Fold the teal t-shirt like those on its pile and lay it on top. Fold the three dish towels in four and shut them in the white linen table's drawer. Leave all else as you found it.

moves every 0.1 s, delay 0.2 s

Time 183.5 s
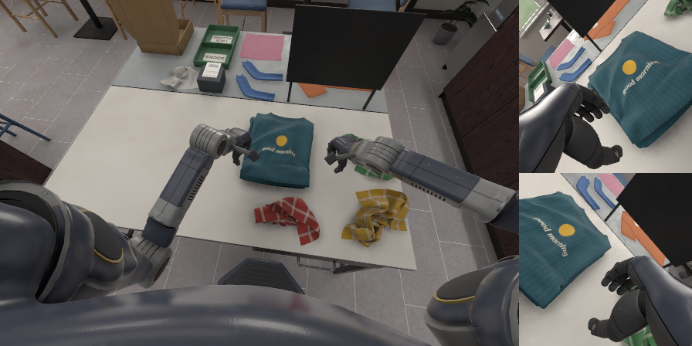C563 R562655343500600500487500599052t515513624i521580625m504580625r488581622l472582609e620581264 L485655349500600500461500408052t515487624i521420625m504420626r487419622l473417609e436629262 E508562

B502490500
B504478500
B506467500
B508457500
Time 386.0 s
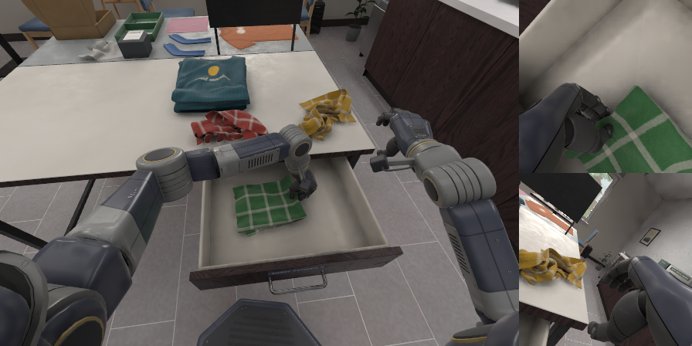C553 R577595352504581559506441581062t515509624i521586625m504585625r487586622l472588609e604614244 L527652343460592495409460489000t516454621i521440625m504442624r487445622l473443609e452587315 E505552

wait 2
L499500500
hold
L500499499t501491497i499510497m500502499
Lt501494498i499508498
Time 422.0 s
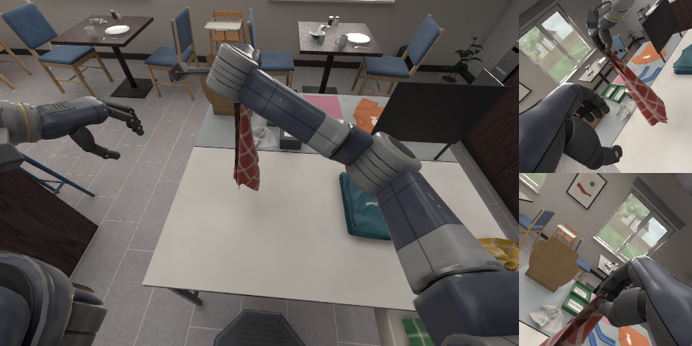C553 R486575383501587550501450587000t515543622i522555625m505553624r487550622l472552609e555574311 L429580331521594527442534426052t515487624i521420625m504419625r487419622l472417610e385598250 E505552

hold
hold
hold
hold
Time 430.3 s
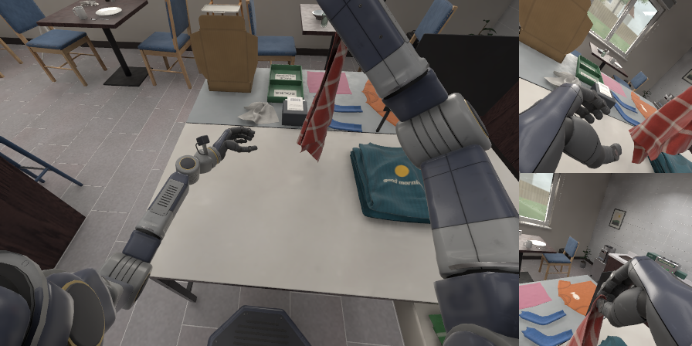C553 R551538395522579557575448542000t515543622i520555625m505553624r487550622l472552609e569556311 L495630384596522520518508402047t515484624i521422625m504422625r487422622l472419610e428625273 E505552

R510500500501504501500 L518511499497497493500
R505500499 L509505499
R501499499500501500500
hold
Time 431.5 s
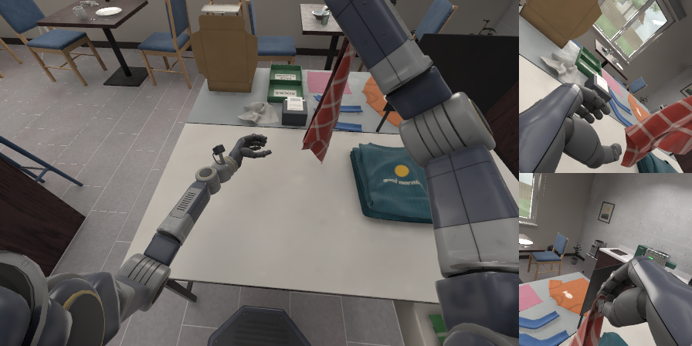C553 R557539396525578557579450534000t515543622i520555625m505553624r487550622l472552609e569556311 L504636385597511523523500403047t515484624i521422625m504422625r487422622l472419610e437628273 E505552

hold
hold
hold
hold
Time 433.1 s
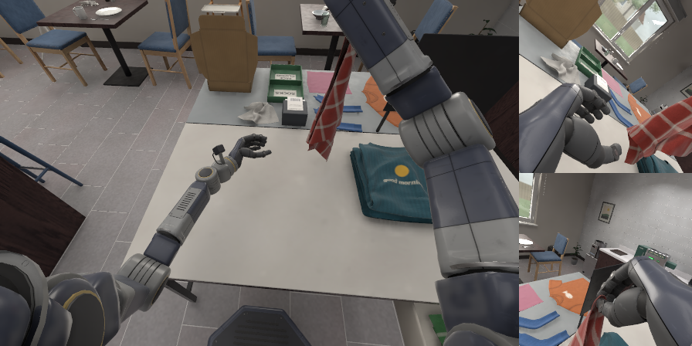C553 R557539396525578557579450534000t515543622i520555625m505553624r487550622l472552609e569556311 L504636385597511523523500403047t515484624i521422625m504422625r487422622l472419610e437628273 E505552

hold
hold
hold
hold
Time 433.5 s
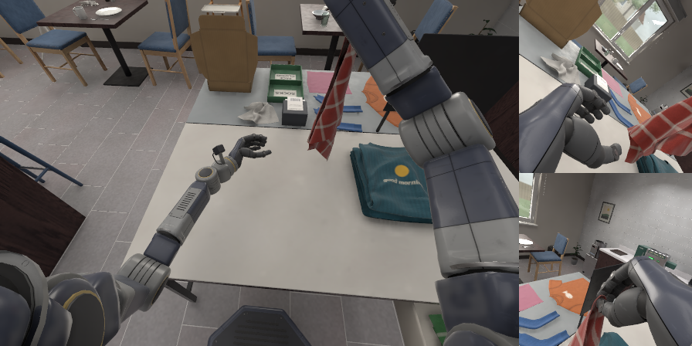C553 R557539396525578557579450534000t515543622i520555625m505553624r487550622l472552609e569556311 L504636385597511523523500403047t515484624i521422625m504422625r487422622l472419610e437628273 E505552

hold
hold
hold
hold
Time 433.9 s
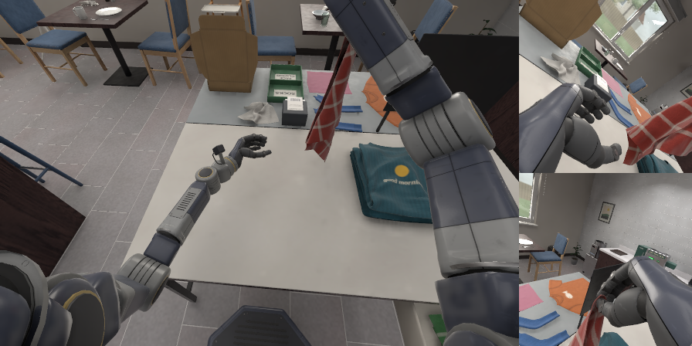C553 R557539396525578557579450534000t515543622i520555625m505553624r487550622l472552609e569556311 L504636385597511523523500403047t515484624i521422625m504422625r487422622l472419610e437628273 E505552

hold
hold
hold
hold
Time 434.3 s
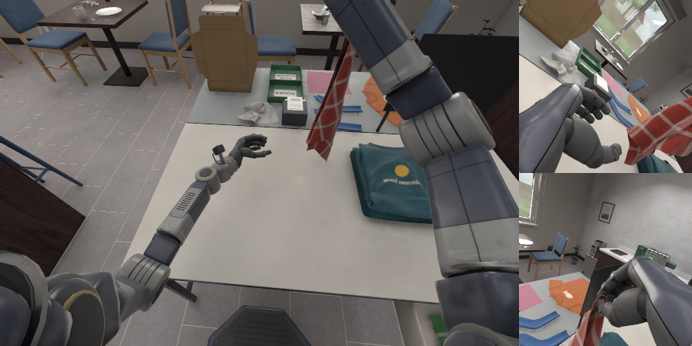C553 R557539396525578557579450534000t515543622i520555625m505553624r487550622l472552609e569556311 L504636385597511523523500403047t515484624i521422625m504422625r487422622l472419610e437628273 E505552

hold
hold
hold
hold
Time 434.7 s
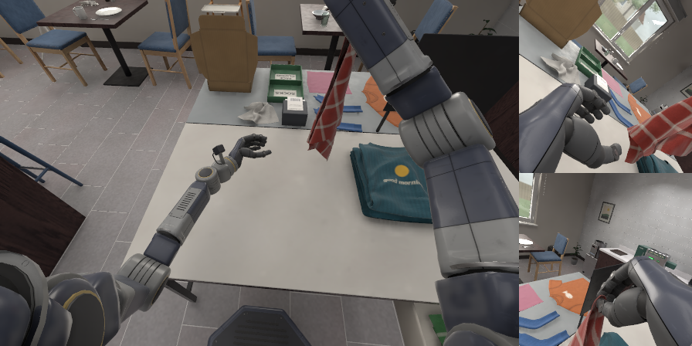C553 R557539396525578557579450534000t515543622i520555625m505553624r487550622l472552609e569556311 L504636385597511523523500403047t515484624i521422625m504422625r487422622l472419610e437628273 E505552

hold
hold
hold
hold
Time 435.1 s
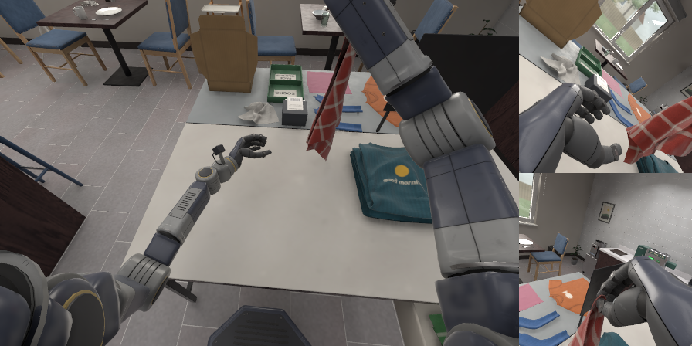C553 R557539396525578557579450534000t515543622i520555625m505553624r487550622l472552609e569556311 L504636385597511523523500403047t515484624i521422625m504422625r487422622l472419610e437628273 E505552

hold
hold
L506500498500499499500t500497500i500501500m500501500r500501500l500502500
L512501497t501492500i500504500m500502500r500504500l500504500
L520503496501498498500t500499500i500501500m500501500
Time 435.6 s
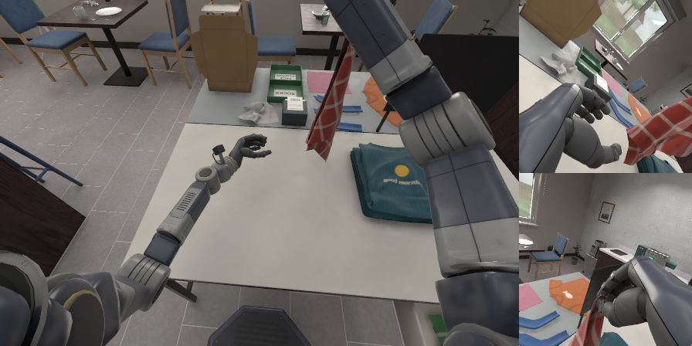C553 R557539396525578557579450534000t515543622i520555625m505553624r487550622l472552609e569556311 L504636385597511523523500403047t515484624i521422625m504422625r487422622l472419610e437628273 E505552

L525504496501497497500t500493499i500504499m500503499r500505500l500505500
L528505495501497497500t500499500i500503500m500503500l500501500
L527504496501497498500t500497500i500502500m500501500r500504500l500504500
L527504496501497498500t501492499i500504500m500502500l500504500
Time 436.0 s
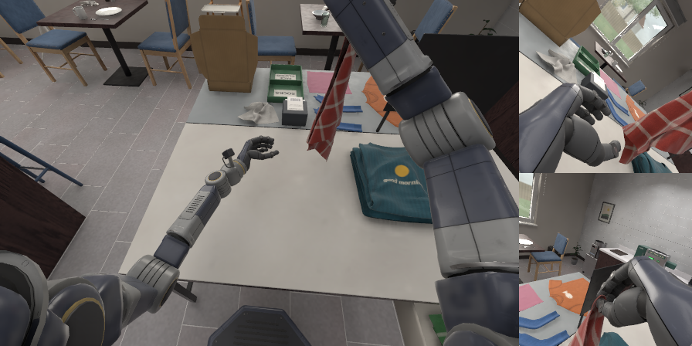C553 R557539396525578557579450534000t515543622i520555625m505553624r487550622l472552609e569556311 L513637384596508526526500404040t515480624i521425625m504424625r487426622l472423610e443629273 E505552

L527505496501497497500t500497500i500504500m500505500r500505500
L527505496501497497500t500498500i500504500l500504500
L526504496501498498500t499499501i500504501m500504501r500504500l500504500
L522503496501498498500i500503500m500504500
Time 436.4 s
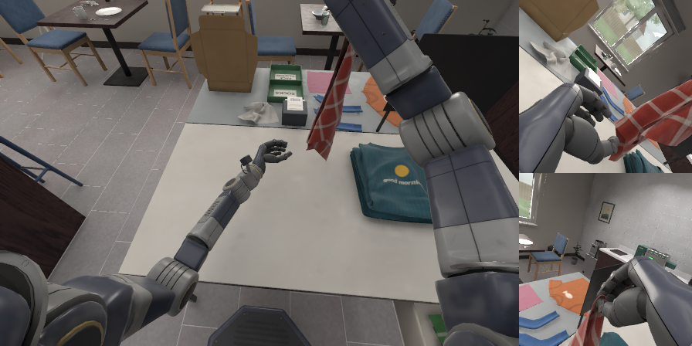C553 R557539396525578557579450534000t515543622i520555625m505553624r487550622l472552609e569556311 L524640383595503530530500405029t516473624i521430625m504427625r487430622l472428610e454629271 E505552

L515502496t500497500m500501500
L508501498t500499500m500503500
hold
Lt500501500
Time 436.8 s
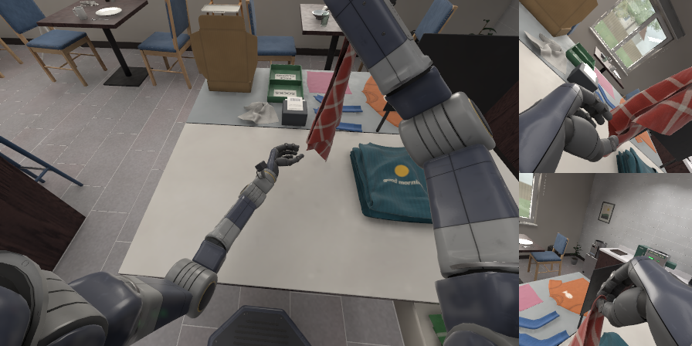C553 R557539396525578557579450534000t515543622i520555625m505553624r487550622l472552609e569556311 L533641382594500533533500406024t515472624i521434625m504432625r487434622l472432610e463628271 E505552

hold
L499499498
hold
L501499499e506498500
L503499500
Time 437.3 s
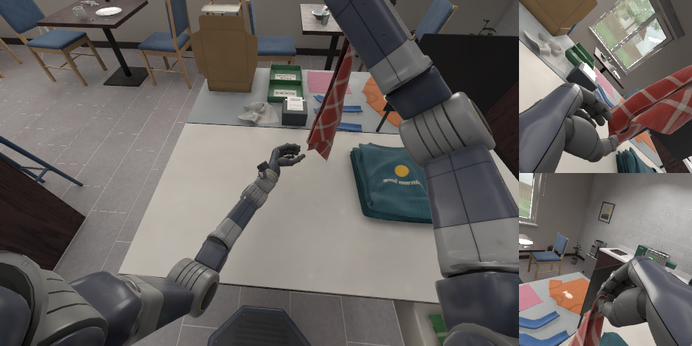C553 R557539396525578557579450535000t515543622i520555625m505553624r487550622l472552609e569556311 L535641382594500533533500406023t515472624i521434625m504434626r487434622l472432610e464628271 E505552

L506500502t500499500i500501500
L507500504
L508500504t500498500m500501500
L507500505t500499500e514493507
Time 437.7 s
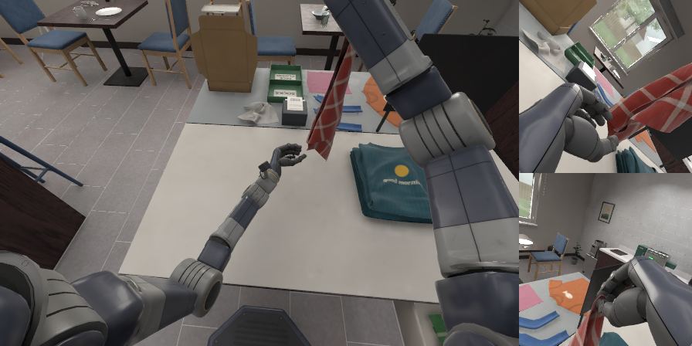C553 R557539396525578557579450534000t515543622i520555625m505553624r487550622l472552609e569556311 L536642383594500533533500406023t515472624i521434625m504434626r487434622l472432610e466627271 E505552

L506499505t500501500
L506499505t500501500
L503499506t500498500m500501500r500502500l501502500
L501498508t501492498i500503499m500502499
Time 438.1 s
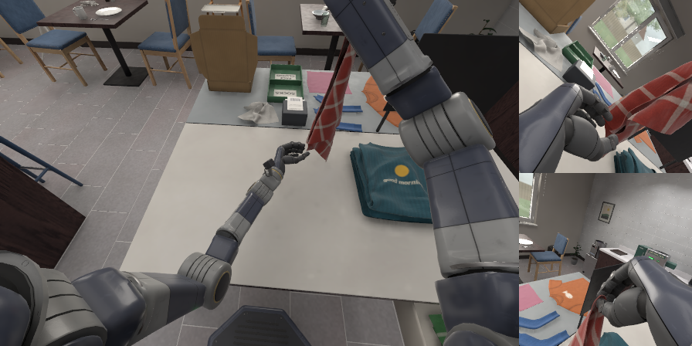C553 R557539396525578557579450534000t515543622i520555625m505553624r487550622l472552609e569555311 L540642385594500533533500406021t515471624i521435625m504435625r487434622l472432610e471625274 E505552

L501498508t500499500i500499500m500501500r500503500l500503500
L501498508t500494498i500503499m500502499r500505500l500506500
L501497506t499501501i500501501m500502500r500502500l500502500
L503495505t500499500i500500501m500501500r500503500l500503499
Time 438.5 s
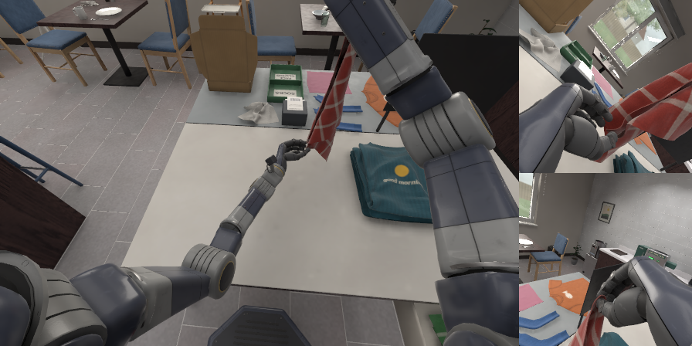C553 R557539396525578557579450534000t515543622i520555625m505553624r487550622l472552609e569555311 L541642389594500533533500406015t516467623i521436625m504437625r487436622l473434610e473622278 E505552

L504495504t501494499i500502500m500502500
L503494502t500501500i500501500m500500501l500502500
L501496500t500494499i500505499m500502500r500503499l500502500
L501497499t499504501i500501500m500500501r500498500l500498500
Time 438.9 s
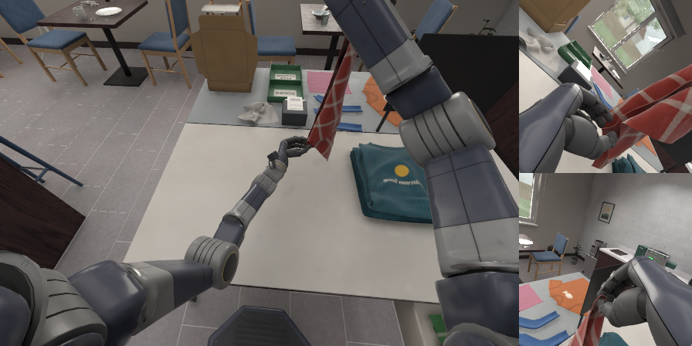C553 R557539396525578557579450534000t515543622i520555625m505553624r487550622l472552609e569555311 L542640392594500533533500406013t515465623i521437625m504438625r487440622l472438609e475619282 E505552

Lt500498499i500502499m500502499r500503500l500502500
Lt500505502i500499501m500499500r500497500l500497500
Lt500503501
Lm500499500
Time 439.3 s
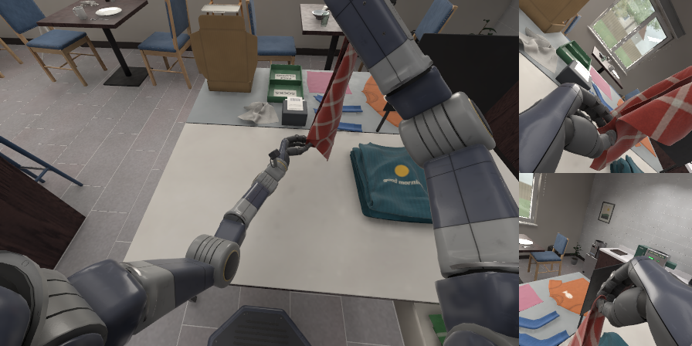C553 R557539396525578557579450534000t515543622i520555625m505553624r487550622l472552609e569555311 L543640392594500533533500406010t515464623i521440625m504439626r487440622l472438609e475619282 E505552

hold
L498499498
hold
L498499499
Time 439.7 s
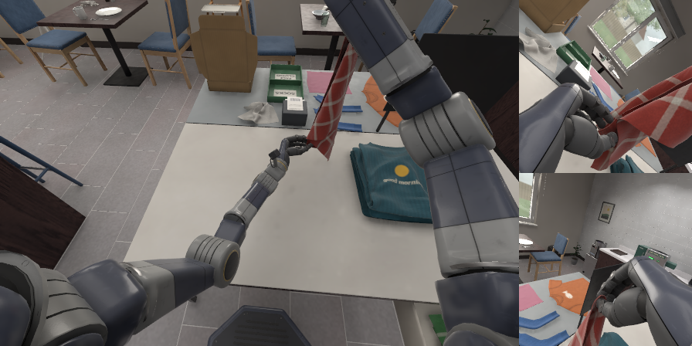C553 R557539396525578557579450534000t515543622i520555625m505553624r487550622l472552609e569555311 L543640392594500533533500406013t515467624i521439626m504439625r487438622l472436609e475619282 E505552

hold
hold
hold
hold
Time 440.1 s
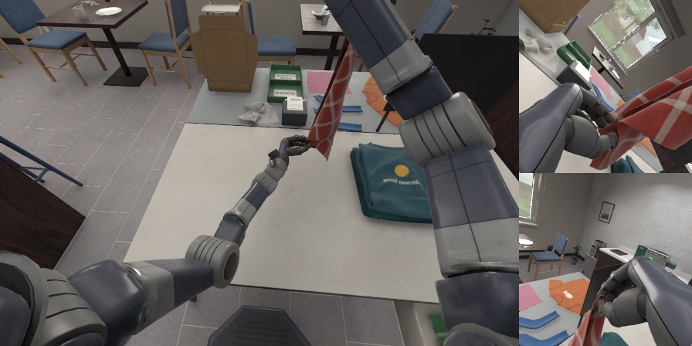C553 R557539396525578557579450534000t515543622i520555625m505553624r487550622l472552609e569555311 L543640392594500533533500406013t515467624i521439626m504439625r487438622l472436609e475619282 E505552

L500499497t500499500i500502499r500505500l500505500
L500499496t501494499i500504499m500501500r500506500l500507500
L500499496t500497500i500504500m500503500r500503500l500503500
L500498497t500496499i500502500m500501500r500503500l501502500
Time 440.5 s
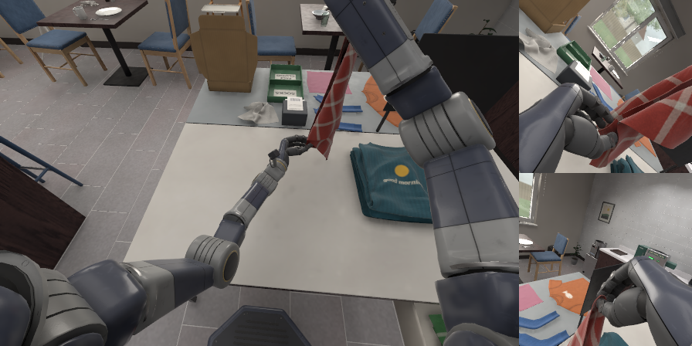C553 R557539396525578557579450534000t515543622i520555625m505553624r487550622l472552609e569555311 L543640392594500533533500406013t515467624i521439626m504439625r487439622l472437609e475619282 E505552

Lt501489497i500505498m500503499r500503500l500502500
L500499498t500499500i500502500m500501500
Lt500494498i500504499m500502499r500502500l500503500
Lt501488495i500508497m500504499r500502500
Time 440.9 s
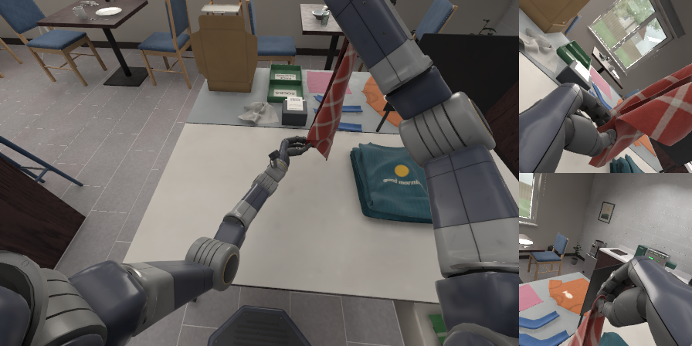C553 R557539396525578557579450534000t515543622i520555625m505553624r487550622l472552609e569555311 L543639391594500533533500406003t516461623i521444625m504441625r487445622l472442609e475620281 E505552

Lt501486495i500508497l500502500
Lt502486494i499509497m500504499
Lt502485494i499510496r500501500
Li499511496m500503499r500501500l500501500
